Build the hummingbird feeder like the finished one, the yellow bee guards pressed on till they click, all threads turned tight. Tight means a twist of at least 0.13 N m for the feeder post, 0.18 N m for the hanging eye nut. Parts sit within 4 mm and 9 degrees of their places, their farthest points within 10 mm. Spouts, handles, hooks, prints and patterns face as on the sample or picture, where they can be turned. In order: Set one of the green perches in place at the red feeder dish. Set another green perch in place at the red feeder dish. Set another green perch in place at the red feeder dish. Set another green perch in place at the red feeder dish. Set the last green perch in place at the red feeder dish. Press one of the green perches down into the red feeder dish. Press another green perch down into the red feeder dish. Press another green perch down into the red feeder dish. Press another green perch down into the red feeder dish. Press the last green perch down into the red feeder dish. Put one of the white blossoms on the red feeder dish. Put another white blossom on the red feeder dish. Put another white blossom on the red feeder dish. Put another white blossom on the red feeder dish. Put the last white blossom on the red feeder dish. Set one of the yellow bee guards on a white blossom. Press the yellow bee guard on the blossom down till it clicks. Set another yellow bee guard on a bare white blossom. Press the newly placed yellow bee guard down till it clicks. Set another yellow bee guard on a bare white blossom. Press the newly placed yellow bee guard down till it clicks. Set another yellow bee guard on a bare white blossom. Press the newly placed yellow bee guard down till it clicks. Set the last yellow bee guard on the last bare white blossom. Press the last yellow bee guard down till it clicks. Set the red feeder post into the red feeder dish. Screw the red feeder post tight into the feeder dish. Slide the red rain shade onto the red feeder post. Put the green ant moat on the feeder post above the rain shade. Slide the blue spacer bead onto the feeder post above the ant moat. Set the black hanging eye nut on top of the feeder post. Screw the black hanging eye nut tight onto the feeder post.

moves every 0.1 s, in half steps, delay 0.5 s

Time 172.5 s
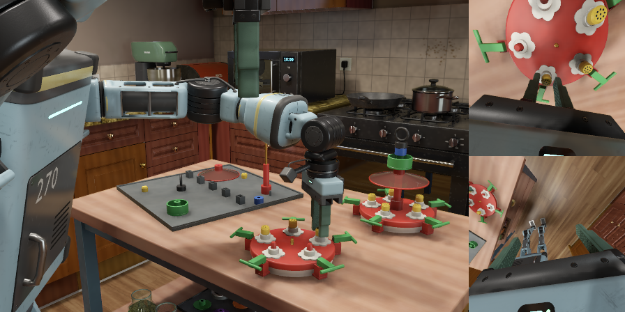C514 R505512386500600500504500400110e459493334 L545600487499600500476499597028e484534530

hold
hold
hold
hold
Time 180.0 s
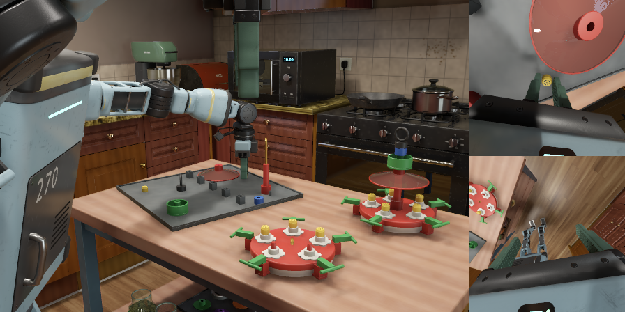C514 R505512386499600500504500400110e459492334 L505612624499600500511500599018e443539584

L501472492
L505452474500502500500
L510440452498504499500
L514436429498506499500
L516438415500508500500
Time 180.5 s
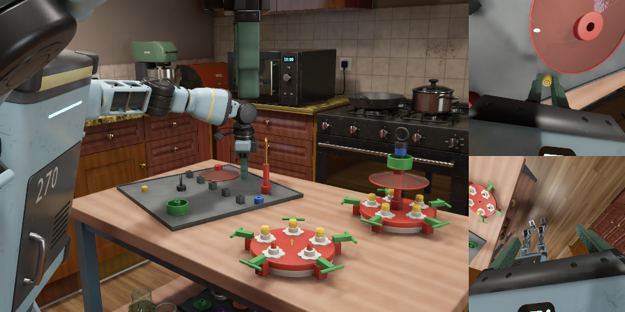C514 R505512386499600500504500400110e459492334 L505611624499600500511500599018e443538584

L517438411500508500500
L520440410499506502500e498474499
L519450408499506502500
L521460402498508499500
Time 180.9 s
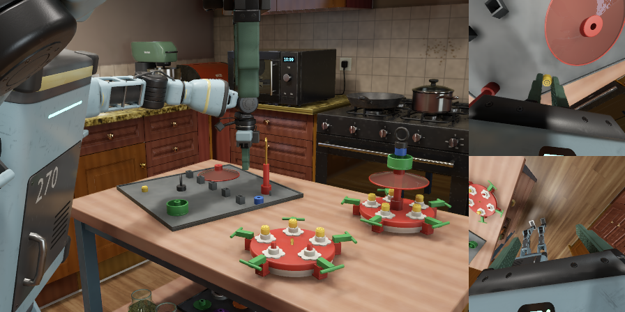C514 R505512386499600500504500400110e459492334 L507601617499600500512500599018e439534587

L521476398498508499500
L520488395499508502500
L521500393499510502500e534492482
L523508394498508499500e538492479
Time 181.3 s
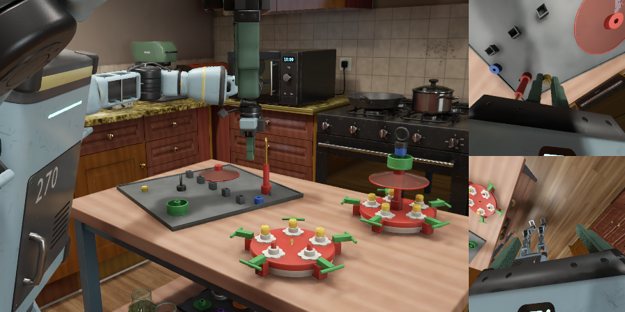C514 R505512386499600500504500400110e459492334 L511588598499600501518500598018e435528588

L522512392498508499500
L519516393500508500500
L521514393500510500500
L523512394500510500500
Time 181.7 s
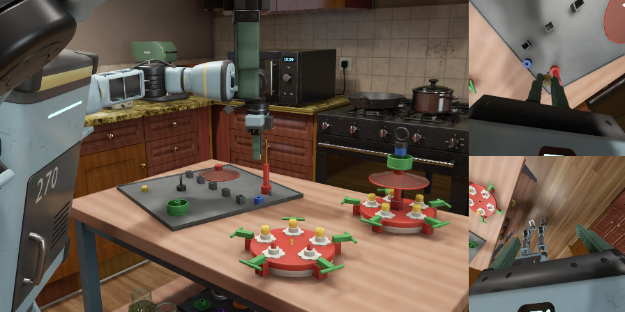C514 R505512386499600500504500400110e459492334 L515583576499600501524500597018e439526586

L521514393500508500500e554498456
L521514393500508500500e557496451
L521512393500508500500e557500446
L523514394500508500500e554504441
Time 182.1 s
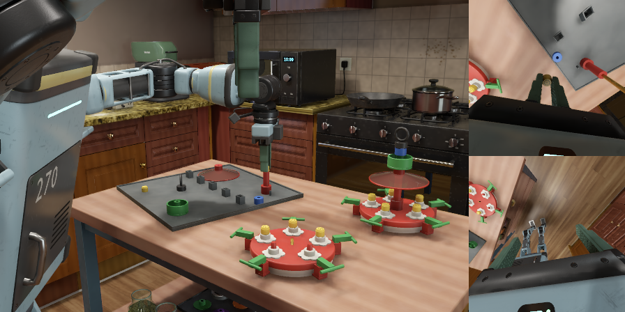C514 R505512386499600500504500400110e459492334 L520586553499600501530499595018e448526581

L523512394498508499500e555504435
L521514393498508499500e551506433
L519516393500508500500e550510426
L521512393500508500500e546508420
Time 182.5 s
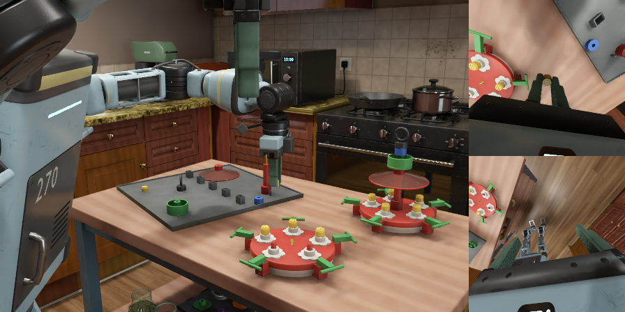C514 R505512386499600500504500400110e459492334 L525589530499600502536499593018e460526572

L523510394500510500500e542508416
L520514395500510500500e537512411
L519514397500508500500e531512409
L521510402499508497500e524508410
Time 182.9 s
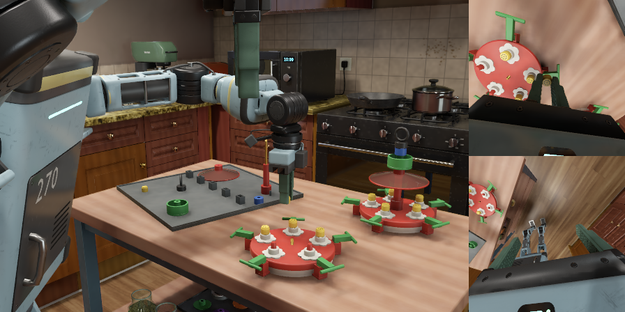C514 R505512386499600500504500400110e460493334 L530592507499600501542499591018e471527558

L515512426
L510506452500504500500
L504502480
L501500494
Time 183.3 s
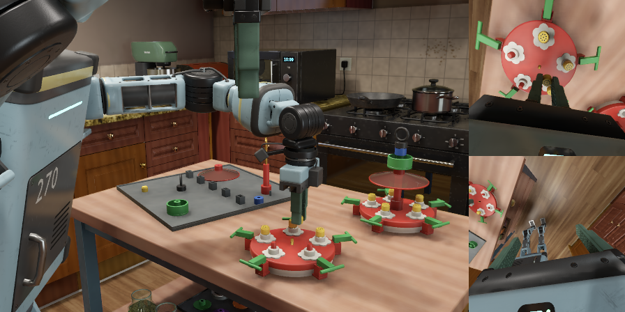C514 R505512386499600500504500400110e460493334 L534594484498600502548499588018e481529540

hold
hold
L500506500
L502512501
